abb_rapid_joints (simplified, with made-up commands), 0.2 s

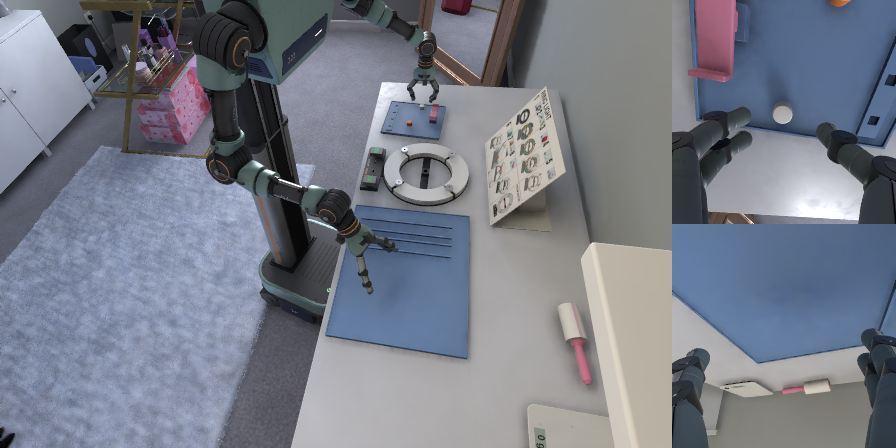R joints -13 10 101 9 -54 -88, 470 -289 137, 55 0 -83, 0 100 0, 126, tips 0 -75 146, 12 74 147, -12 74 147. L joints -18 50 64 60 -57 -5, 258 610 64, 0 0 -100, -95 -31 0, 56, tips 0 37 145, 12 -36 146, -12 -36 146. Torso joints 880. Base. Camera 736 -881 1121, -35 53 -77, 88 47 -8
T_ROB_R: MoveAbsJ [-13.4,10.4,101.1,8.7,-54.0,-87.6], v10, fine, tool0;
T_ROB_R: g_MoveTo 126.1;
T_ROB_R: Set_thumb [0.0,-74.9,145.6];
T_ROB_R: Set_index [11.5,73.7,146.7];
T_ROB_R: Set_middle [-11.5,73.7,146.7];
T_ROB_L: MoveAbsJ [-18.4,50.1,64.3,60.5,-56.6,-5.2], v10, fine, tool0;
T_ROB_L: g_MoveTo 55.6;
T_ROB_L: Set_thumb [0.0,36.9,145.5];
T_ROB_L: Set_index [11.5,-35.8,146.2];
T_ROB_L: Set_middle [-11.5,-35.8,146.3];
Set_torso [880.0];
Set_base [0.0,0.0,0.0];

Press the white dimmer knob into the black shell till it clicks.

T_ROB_R: Set_index [11.5,73.6,146.8];
T_ROB_R: Set_middle [-11.5,73.6,146.8];
T_ROB_L: MoveAbsJ [-15.4,47.4,59.9,58.6,-56.1,-8.1], v100, fine, tool0;
T_ROB_L: g_MoveTo 34.1;
T_ROB_L: Set_thumb [0.0,26.7,145.4];
T_ROB_L: Set_index [11.5,-25.2,146.2];
T_ROB_L: Set_middle [-11.5,-25.2,146.3];
Set_base [0.1,-0.1,0.0];
